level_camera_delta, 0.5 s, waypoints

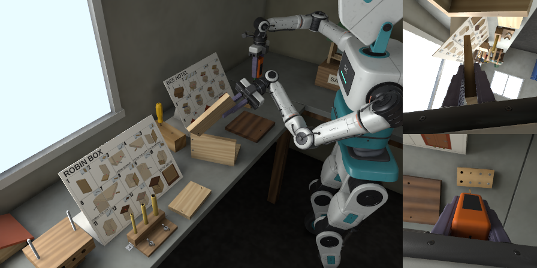R 285 788 1554, 1 100 0, 61 0 80, 42. L 80 725 1093, -80 29 -53, 60 42 -68, 18. Base. Camera 985, -1 61 79, 100 1 0

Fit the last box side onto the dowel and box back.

R500499500500500500490 L517515548552517535482 B500500500
